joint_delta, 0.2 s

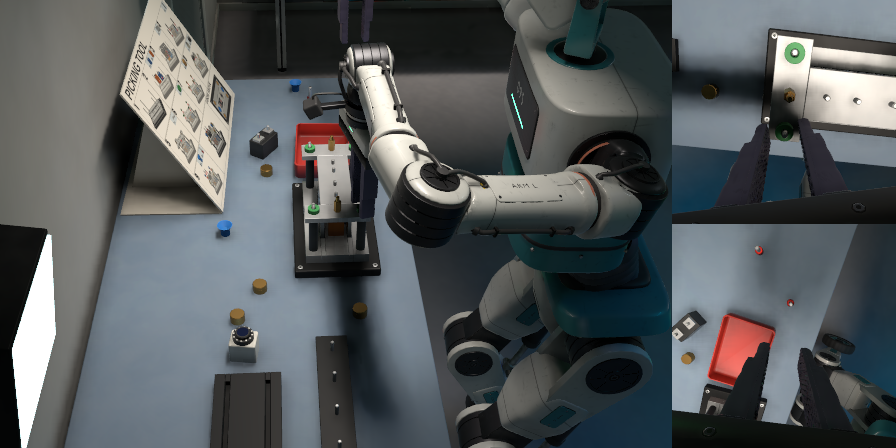R joints 115 67 -86 103 106 -113 -62, 399 -360 228, 0 0 -100, -98 -20 0, 32. L joints 105 24 -89 106 105 -93 -80, 392 55 138, 0 0 -100, 31 -95 0, 32. Torso joints 329. Base. Camera 453 1086 981, -1 -76 -65, -100 0 2

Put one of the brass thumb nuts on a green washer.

L521505518490524477520500 B500500500
